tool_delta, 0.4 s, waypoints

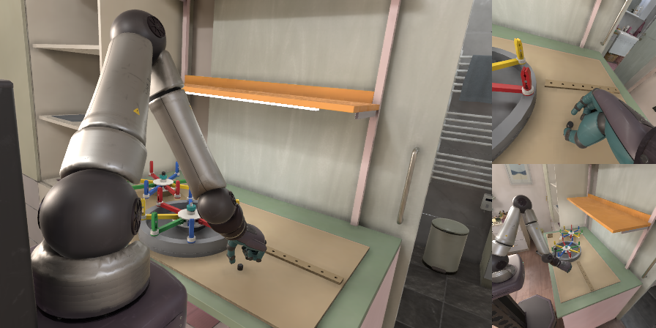R 23 442 722, -14 95 27, 87 -1 49, 17, tips 15 24 125, 15 69 126, 7 44 74, -10 40 66, -21 39 60. Base. Camera 483, 2 26 97, 100 -8 0

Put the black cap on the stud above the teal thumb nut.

R499501500515471420499t500500500i500500500m500500500r500500500l500500500 B500500500
